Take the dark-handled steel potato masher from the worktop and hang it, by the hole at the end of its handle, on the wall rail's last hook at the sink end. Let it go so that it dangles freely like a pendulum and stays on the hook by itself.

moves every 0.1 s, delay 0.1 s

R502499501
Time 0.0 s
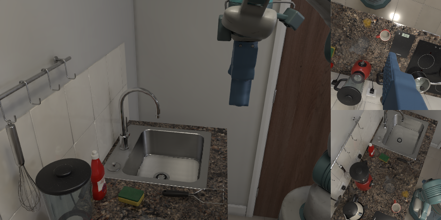C526 R531553366500600500481500402090e603536404

R502504506
R501513513500500500496
R501523523
R501532530500500500497
R500538535
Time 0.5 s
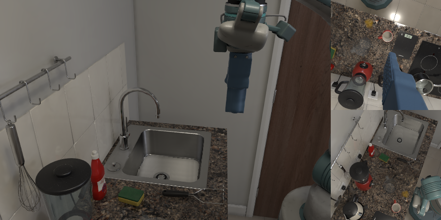C526 R531560372500600500482500402083e608535407

R499541537500500501497
R499543538
R500543539500500501497
R500543539
R499543539501500500497
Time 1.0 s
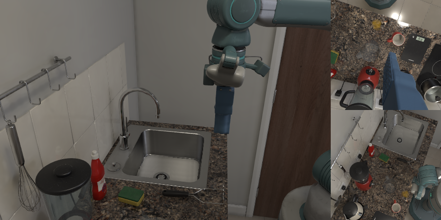C526 R530583391500600499482499402077e620532414

R499544539
R499544539501500501497
R499543538
R499543538501500501497
R499543538
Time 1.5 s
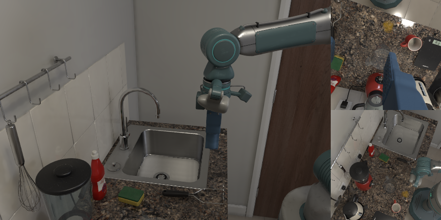C526 R529606410500600499482499402068e623532416

R499544539501500500497
R499544539
R498544539501500501497
R498543538
R498543538501500501497
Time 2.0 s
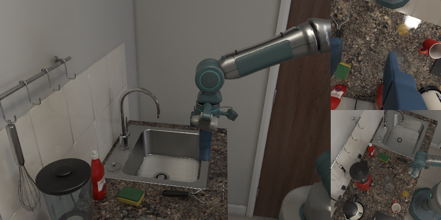C526 R528629430500600499482499402062e618533418

R498544539
R498544539502500500497
R499544538
R498544538
R498545537
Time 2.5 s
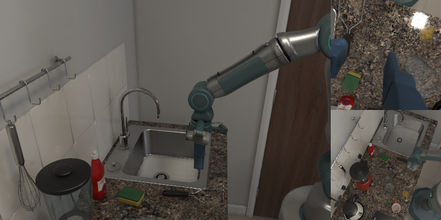C526 R527652449501600499482499402056e604535424

R498546536501500501496
R498547535
R498547534
R498548531
R498549528
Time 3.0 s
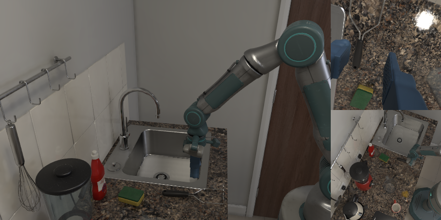C526 R526677467500600499482499402052e588543437

R499546523
R499541518
R499532512
R499524508
R500514504
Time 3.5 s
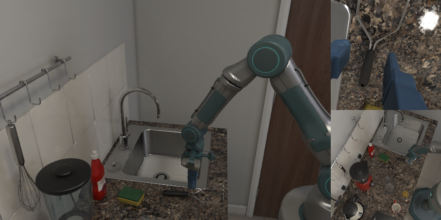C526 R526698477500600499482499402052e574554449

hold
R500500499
hold
hold
R501499499
hold
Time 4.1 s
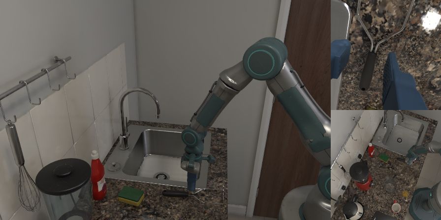C526 R526701478500600500482500402052e572557451

R502498498
hold
hold
hold
R501506499
R500514499500500500497
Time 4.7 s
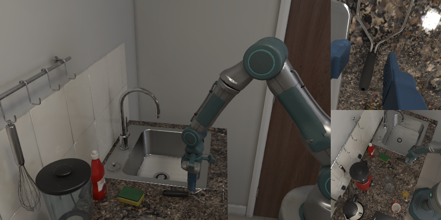C526 R526701478500600500482500402052e572556451

R500522500
R500526500500501500500
R501526500
R500522500
R500516500
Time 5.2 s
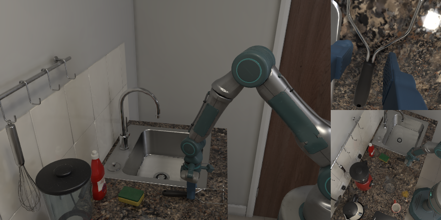C526 R526713478500600500481500402049e565563455

R501512500500500500485
R502506502
R502501505500500500485
R502499506
R502499505
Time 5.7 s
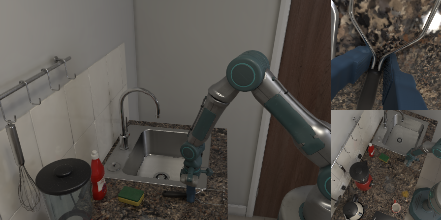C526 R526718480500600499481499402021e563568458

hold
hold
hold
R501498499501500500480
hold
hold
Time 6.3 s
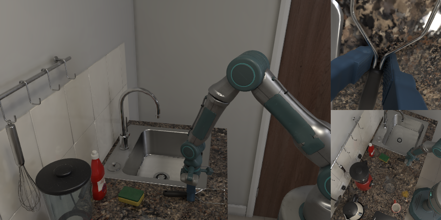C526 R526718481501600500481500402020e563568458

R501499499
hold
hold
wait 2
R501497499
R501493499e499495501
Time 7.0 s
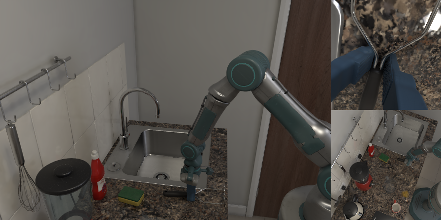C526 R526717481501600500481500402019e563568458

R501485499e498487501
R501477499e498480501
R501471499e500476499
R501469499e502474498
R501472498e501476499
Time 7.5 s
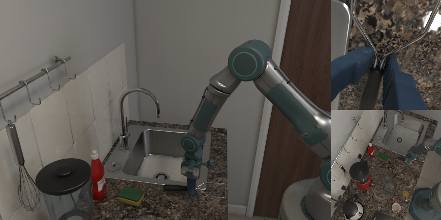C526 R526708482500600500481500402019e563560458

R501476498e499479500
R500478499e498480501
R500476499e499479501
R501475499e499478500
R501476499e499479501
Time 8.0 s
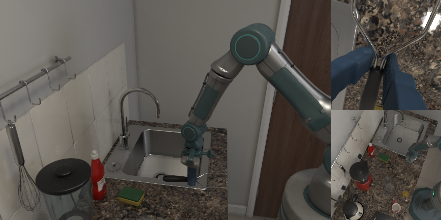C526 R526696481500600500481500402019e564548458

R501476499e499479501
R501477499e498480501
R501481499e497482502
R501488499e496489503
hold
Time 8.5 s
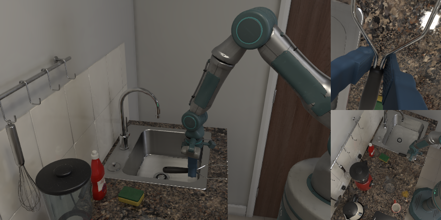C526 R526685481500600500481500402019e563537458

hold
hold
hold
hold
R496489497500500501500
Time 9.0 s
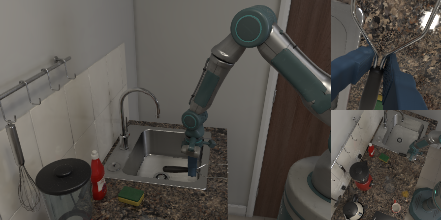C526 R526685482500600500481500402019e563535458

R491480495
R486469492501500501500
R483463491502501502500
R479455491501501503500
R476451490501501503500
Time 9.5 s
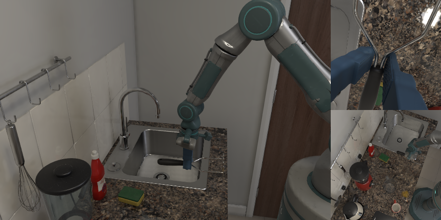C526 R520673479498600502480501402010e566529453

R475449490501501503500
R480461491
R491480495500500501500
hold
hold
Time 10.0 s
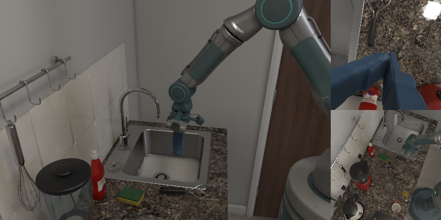C526 R510655475494600503480502402000e573521445

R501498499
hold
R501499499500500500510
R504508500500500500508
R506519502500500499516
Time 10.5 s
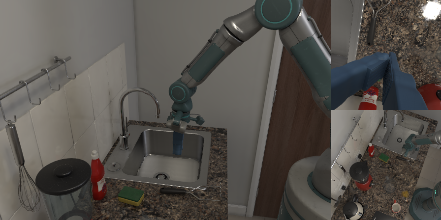C526 R510655476494600503480502402000e573521445

R509532504500499499500
R512540506500499499522
R514547507499499499500
R516550507499499498511
R516550507
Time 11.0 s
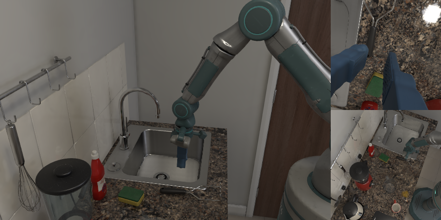C526 R516675479497600501481501402032e565529451

R515548506500499499508
R513542505500499499500
R511536504500499499503
R508526503500499499500
R506519502
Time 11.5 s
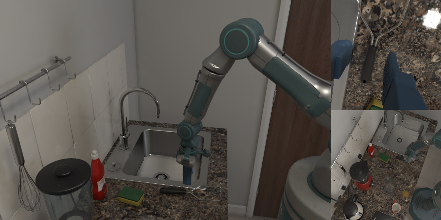C526 R522697482500600500483500402050e556544461

R504510501
hold
hold
hold
R501506499
R501514499
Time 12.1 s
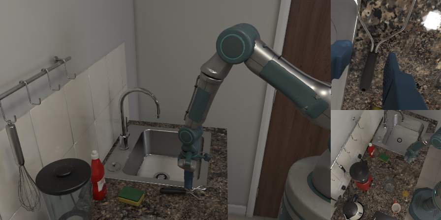C526 R523701483500600500483500401050e555549463

R501521499
R501523499
R501523499
R502521499
R501516500
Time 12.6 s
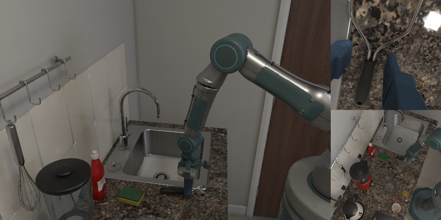C526 R523712483500600500483500401050e551557466

R501511500500500500484
R501506502
R502501505500500500471
R502499506
R502498505
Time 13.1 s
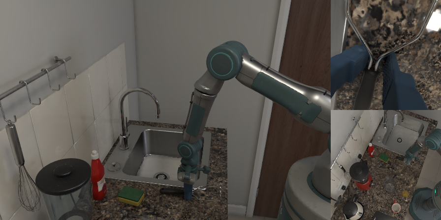C526 R523718484500600500483500401021e549563468

hold
hold
R501499499500500501480
hold
hold
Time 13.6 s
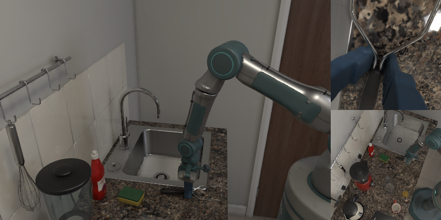C526 R524718486500600500483500401020e550563469

hold
hold
hold
R501488499
R501477499
R500463499
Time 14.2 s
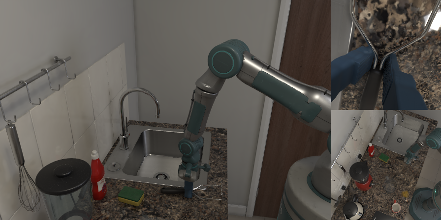C526 R524715486499600500483500401019e550562469

R500455498
R496446497
R494442496501501500500
R491441494
R488442493501500501500
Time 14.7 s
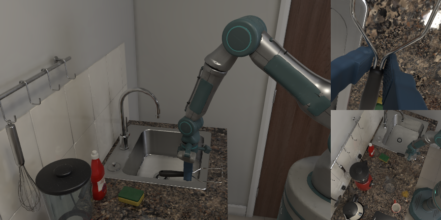C526 R522691485499600501482501402019e558543462

R484443491501500502500
R481444490501501502500
R479445488501501503500
R476446488501501503500
R475447487501501503500
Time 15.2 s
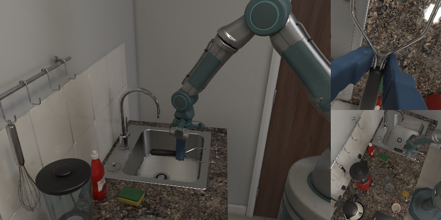C526 R512662480495600503481502402019e569526450

R475447487500501503500
R475447487500501504500
R476447487501501504500
R476447487501501503500
R475447487501501503500
